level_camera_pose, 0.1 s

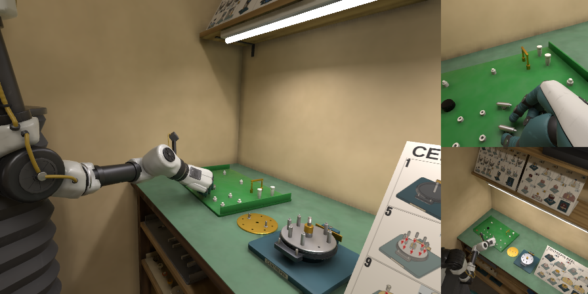R -53 295 808, 2 71 71, 100 0 -2, 9, tips 15 30 125, 15 64 126, 7 44 74, -10 40 66, -21 40 59. Base. Camera 323, 1 19 98, 100 -4 0
R487574452502571571600500498009t500500500i500500500m500500500r500500500l500500500 B500500500

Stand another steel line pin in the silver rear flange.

R487575452r500499499
